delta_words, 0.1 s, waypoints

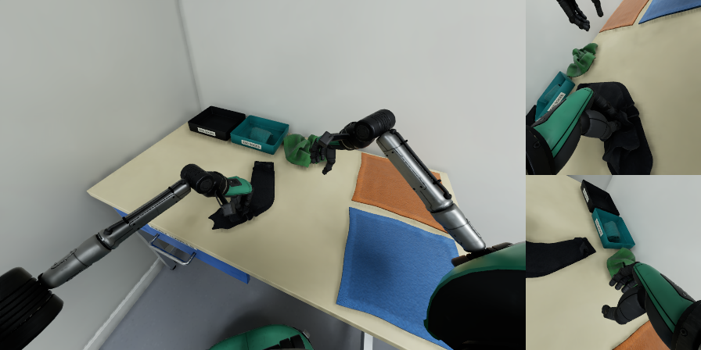R 192 401 450, 0 100 -1, -34 1 94, 41, tips 15 19 124, 21 75 126, 4 75 125, -13 75 122, -27 77 109. L -53 513 365, 0 100 3, -77 2 -63, 0, tips 15 -38 125, 21 -52 126, 2 -51 126, -13 -48 122, -28 -49 109. Base. Head -15 40. Camera 1331, 2 71 71, 100 -2 0

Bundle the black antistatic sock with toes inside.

R left 1 away 1 cw 1 close 1t500500500m500500500r500500500l500500499 L right 1 down 2 tipaway 0t506455474i497526487m503512494r500500500l500499500 B500500500
